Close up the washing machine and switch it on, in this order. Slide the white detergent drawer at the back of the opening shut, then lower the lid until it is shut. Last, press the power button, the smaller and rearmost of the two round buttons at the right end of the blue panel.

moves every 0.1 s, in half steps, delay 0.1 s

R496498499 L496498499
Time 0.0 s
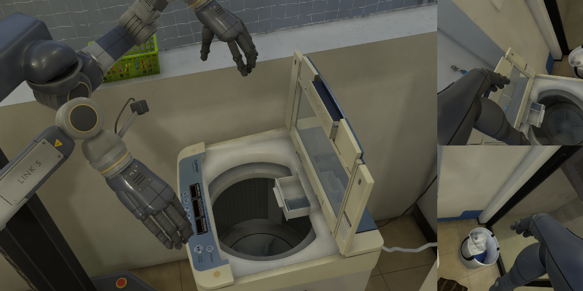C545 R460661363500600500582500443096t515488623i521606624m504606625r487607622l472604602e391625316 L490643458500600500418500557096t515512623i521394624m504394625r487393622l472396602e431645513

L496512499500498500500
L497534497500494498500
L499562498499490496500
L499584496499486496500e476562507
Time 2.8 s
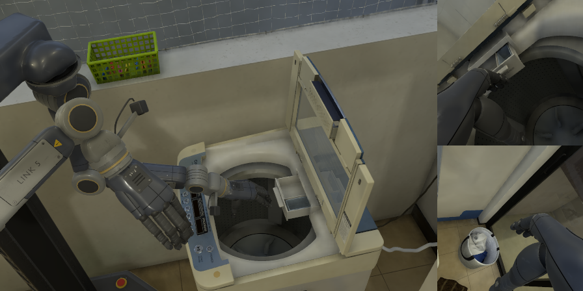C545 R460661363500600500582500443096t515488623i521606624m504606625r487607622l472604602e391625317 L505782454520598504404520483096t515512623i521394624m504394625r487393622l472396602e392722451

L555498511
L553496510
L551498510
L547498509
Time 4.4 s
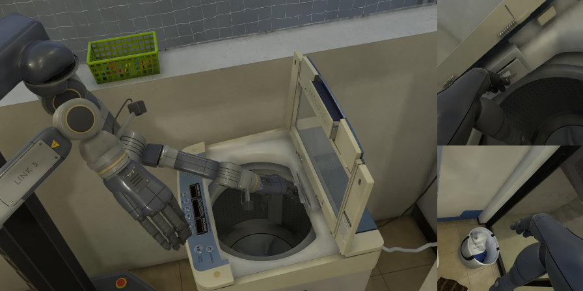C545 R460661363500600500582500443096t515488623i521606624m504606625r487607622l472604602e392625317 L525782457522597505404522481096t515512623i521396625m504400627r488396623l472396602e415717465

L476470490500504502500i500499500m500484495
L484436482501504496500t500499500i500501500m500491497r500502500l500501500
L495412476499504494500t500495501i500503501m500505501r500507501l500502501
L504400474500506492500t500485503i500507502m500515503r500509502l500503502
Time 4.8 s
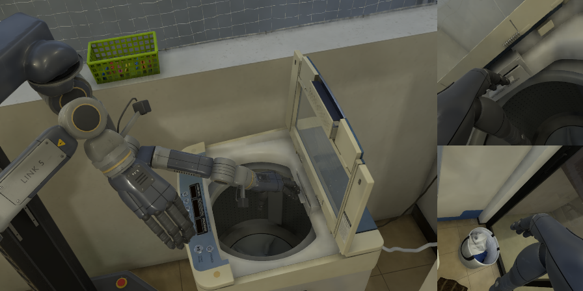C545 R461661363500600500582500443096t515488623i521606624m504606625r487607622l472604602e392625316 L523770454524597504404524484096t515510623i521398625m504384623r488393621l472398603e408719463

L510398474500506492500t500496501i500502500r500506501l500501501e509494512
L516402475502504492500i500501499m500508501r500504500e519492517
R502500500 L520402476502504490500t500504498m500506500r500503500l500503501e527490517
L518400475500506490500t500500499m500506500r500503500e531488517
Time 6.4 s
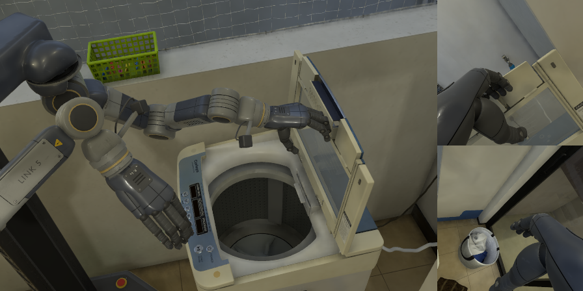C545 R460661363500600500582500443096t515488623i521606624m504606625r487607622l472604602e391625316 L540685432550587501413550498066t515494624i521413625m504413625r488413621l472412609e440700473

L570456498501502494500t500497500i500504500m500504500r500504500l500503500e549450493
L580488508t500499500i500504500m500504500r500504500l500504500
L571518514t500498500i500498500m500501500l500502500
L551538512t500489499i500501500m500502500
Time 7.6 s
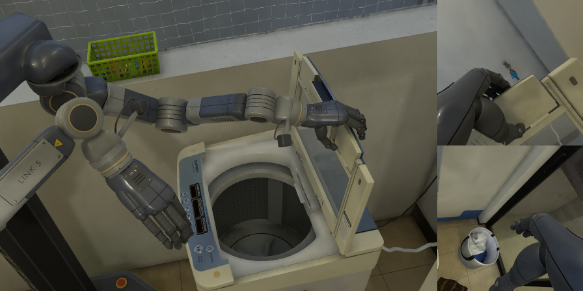C545 R460661363500600500582500443096t515488623i521606624m504606625r487607622l472604602e391625316 L561688434553585501415553499055t515488625i521418626m504418625r488418621l472416609e450692470

L494496499
L492494498
hold
hold
hold
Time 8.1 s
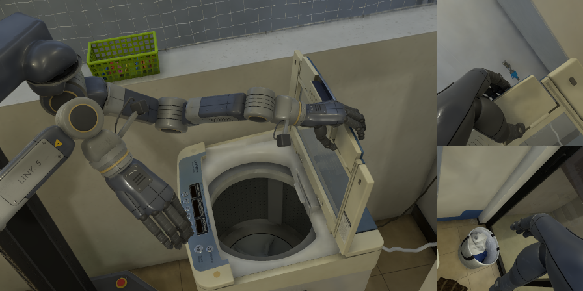C545 R460661363500600500582500443096t515488623i521606624m504606625r487607622l472604602e391625316 L561688434553585501415553499055t515488625i521418626m504418625r488418621l472416609e450692470

L474496496500500502500t500497500i500501500m500501500r500501500l500501500
L450494493499500506500t500492500i500504500m500502500r500503500l500503500
L431494488500500508500t500498500i500501500m500501500e483514510
L417494485502500511500t500495499i500505499m500502499r500505500l500505500
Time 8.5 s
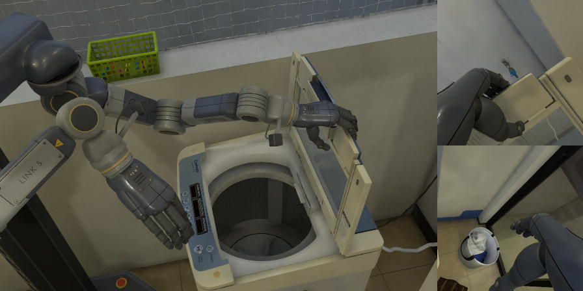C545 R461661363500600500582500443096t515488623i521606624m504606625r487607622l472604602e391625316 L552687432550587501413550499049t515483625i521419626m504420625r488421622l472418609e447695472

L413496484501500513500t501491498i500507499m500503499
L413500484499500514500
L413506484499500514500t500491499i500506500m500502500
L415514485501502513500t500498500i500503500
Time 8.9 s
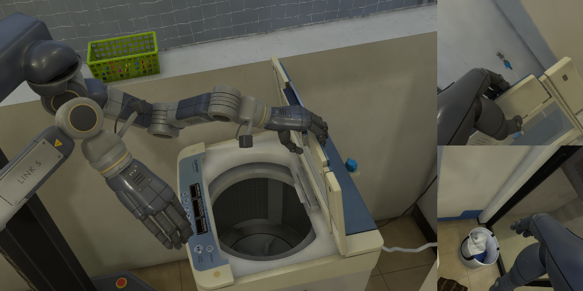C545 R460661363500600500582500443096t515488623i521606624m504606625r487607622l472604602e391625316 L535688429542591500409542499037t516475623i521423625m504422624r488424622l473422609e444698472

L415524485t500497499i500503499e465528500
L415532485t500501500i500501499
L419544487t500498500i500502500
L421554488500500498500t500495500i500506500m500506500r500506500l500507500
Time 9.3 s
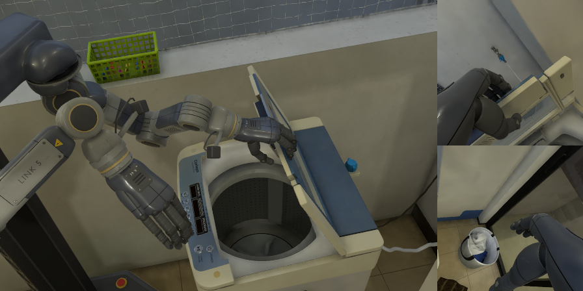C545 R460661363500600500582500443096t515488623i521606624m504606625r487607622l472604602e391625316 L517694426539592501408539500033t516473622i521426624m504423624r488424622l473422609e435706472

L423562486499500496500t500492499i500507500
L427566487499500494500t499504502i500503501m500504501e371554454
L443558489501500494500m500504501r500502500e377540447
L459546491501500494500t500502501i500499500m500499500r500504500l500503500
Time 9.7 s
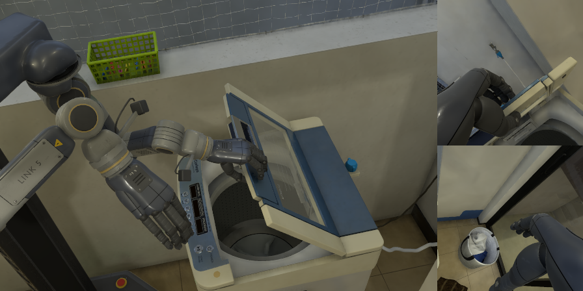C545 R460661363500600500582500443096t515488623i521606624m504606625r487607622l472604602e391625316 L501708423542591500409542499026t516471624i521432625m504429625r488430622l473429609e410718464

L465540492499500496500t499501500m500502500r500501500l500501500
L465546492499500496500m500502500l500499500e377492377
L461560493499500494500l500499500e374470389
L452576493501500494500e382456417
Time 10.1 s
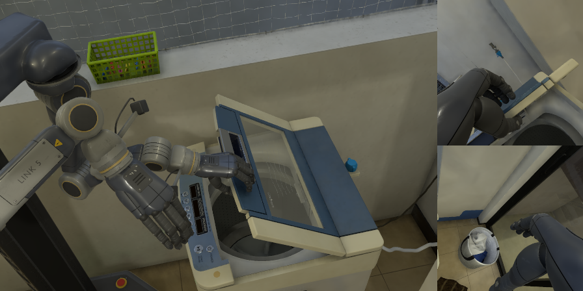C545 R460661363500600500582500443096t515488623i521606624m504606625r487607622l472604602e392625317 L494718422546589500411546499030t515476624i521431625m504431625r488431622l473429609e383721442

L454584495500500492500t500499500
L458592494500500490500
L464596496500500490500t500498500
L472592496500500492500
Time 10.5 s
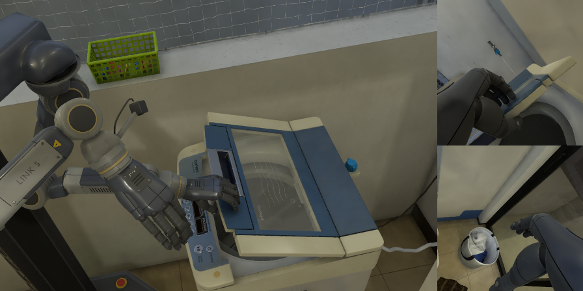C545 R460661363500600500582500443096t515488623i521606624m504606625r487607622l472604602e392625317 L485738420551586501414551500030t515476625i521431625m504432625r488431622l473429609e360710427

L482582498500500492500
L488570499499500494500t500499499i500499500m500499500r500499500l500499500
L490556500
L488542499500500502500t499499499i500497500m500497500r500497500l500496500
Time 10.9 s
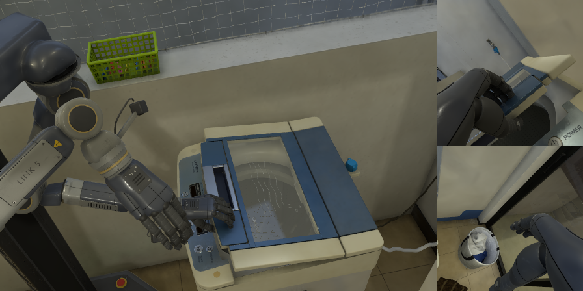C545 R460661363500600500582500443096t515488623i521606624m504606625r487607622l472604602e392625317 L481755419556583501417556500033t515478625i521431625m504431625r488431622l473429609e356706421

L482526498500500510500t499499499m500496500r500497500
L478512497500500516500t499500500i500497501m500496500r500496500l500496500
L482498496499500520500t500501500i500497501
L490490498498500524500t500501500i500498500m500499500
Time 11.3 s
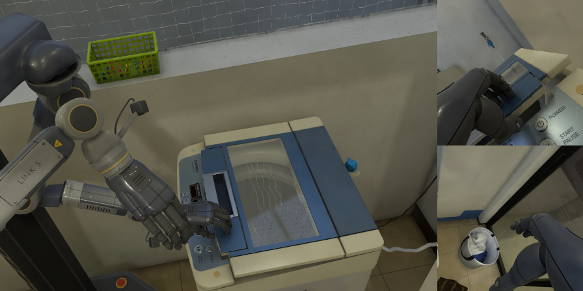C545 R460661363500600500582500443096t515488623i521606624m504606625r487607622l472604602e392625317 L477761419548588501412548500037t515479624i521427626m504426625r488427622l473425609e356705420

L508484500499500531500
L530480503500500535500t500501500m500501500
L539490507501500531500
L541508508500500527500
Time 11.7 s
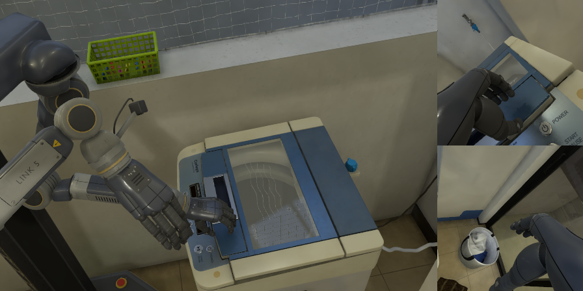C545 R460661363500600500582500443096t515488623i521606624m504606625r487607622l472604602e392625316 L481758419525597501403525500039t515480624i521426625m504426625r488426622l473424609e366714430

L527524506500500518500
L509532506500500510500
L498534501499500506500
L496536501
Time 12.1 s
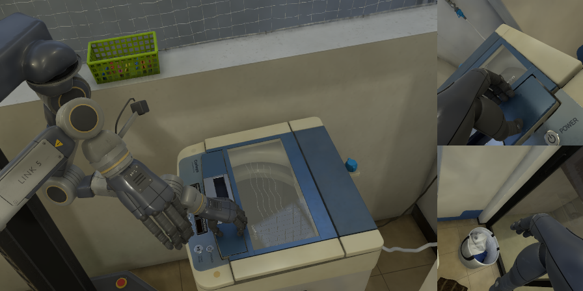C545 R460661363500600500582500443096t515488623i521606624m504606625r487607622l472604602e392625316 L485763420515599500401515499038t515479624i521426625m504426625r488426622l473424609e375718436

L498534500501500502500
Lt500503501
hold
Lt501504502
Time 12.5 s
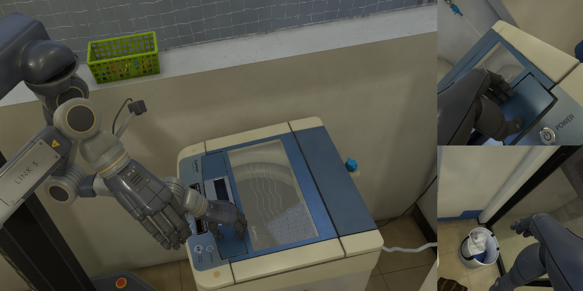C545 R460661363500600500582500443096t515488623i521606624m504606625r487607622l472604602e392625316 L485765420513599500401513499038t514478623i521426625m504426625r488426622l473424609e376719437

L498516501t502504502
L497502503499500496500t502504502
L496482501499500494500t502505501
L482468488501500488500
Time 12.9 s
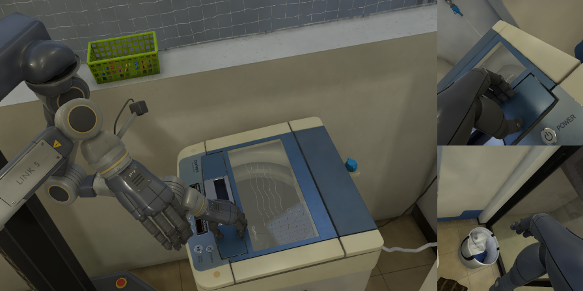C545 R460661363500600500582500443096t515488623i521606624m504606625r487607622l472604602e392625316 L485764420514599500401514499039t515480625i521426625m504426625r488426622l473424609e376719436

L465462473500500484500t500500499e443470454
L453476464500500482500t499498499e432460447
L453492462500498482500
L467512472501500488500
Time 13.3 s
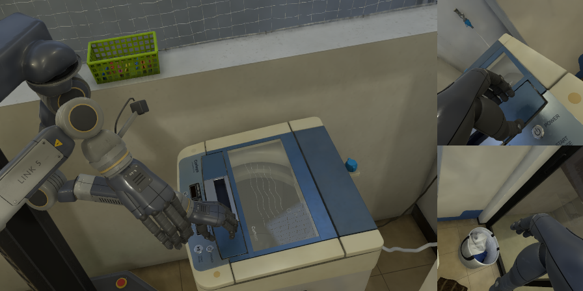C545 R460661363500600500582500443096t515488623i521606624m504606625r487607622l472604602e392625317 L477758413527596500404527499040t515481624i521426625m504426625r488426622l473424609e361710426

L490526490
L502528500
L503526503
L501516502
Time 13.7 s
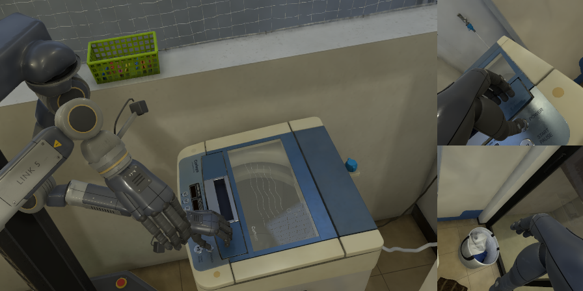C545 R460661363500600500582500443096t515488623i521606624m504606625r487607622l472604602e392625316 L476764411529596501404529499040t515481624i521426625m504426625r488426622l473424609e360709423

hold
hold
hold
L498488501
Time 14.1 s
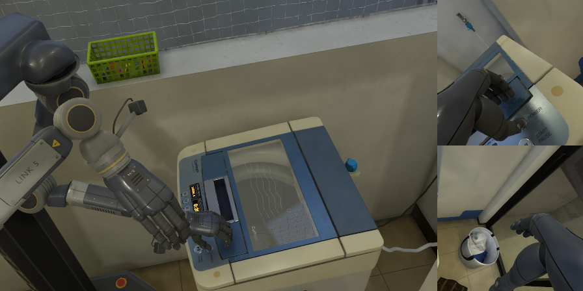C545 R460661363500600500582500443096t515488623i521606624m504606625r487607622l472604602e392625317 L476764411529596500404529500039t515480624i521426625m504426625r488426622l473424609e361709424

L494466501t500503501i500498500m500498500r500497500l500497500
L494442501
L494430501t500504500i500496500m500496500r500496500l500496500
L494430501
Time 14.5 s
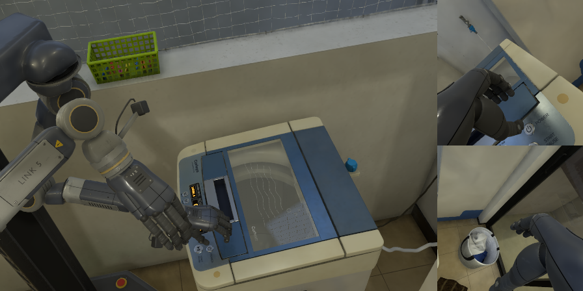C545 R460661363500600500582500443096t515488623i521606624m504606625r487607622l472604602e392625317 L476755411529596501404529499044t515483625i521424625m504424625r488423622l473421609e359709424

L496434499t500503500i500497500m500497500r500497500l500497500
L498438500t500503500i500497500m500496500r500496500l500497500
L500438502t500503500i500497500l500497500e507502496
L500438502t500504500i500496500m500496500r500496500l500496500e510504494
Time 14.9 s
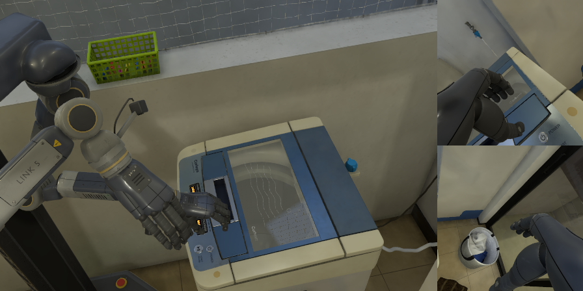C545 R460661363500600500582500443096t515488623i521606624m504606625r487607622l472604602e392625317 L475741411529596501404529500052t515487625i521420625m504420625r488419622l473417609e359709425

L498440500m500497500
L498450501t500503500i500497500m500497500r500497500l500498500
L498464501l500498500
L498482501l500499500
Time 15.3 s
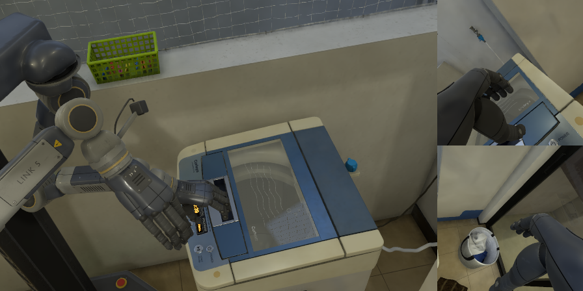C545 R460661363500600500582500443096t515488623i521606624m504606625r487607622l472604602e392625316 L475729411529596501404529499059t514490625i521416625m504416625r488415622l473413609e361710425

hold
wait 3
L500500500
hold
L500500502
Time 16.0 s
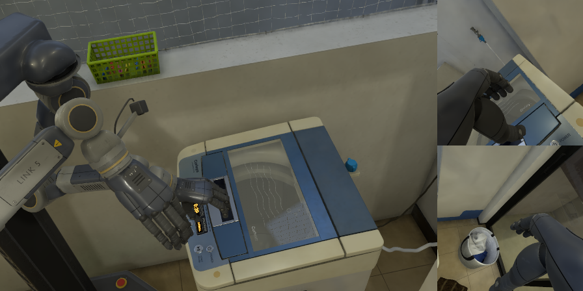C545 R460661363500600500582500443096t515488623i521606624m504606625r487607622l472604602e392625316 L475728411529596501404529500060t514491625i521416625m504415625r488415622l473413609e363711425

hold
hold
hold
hold
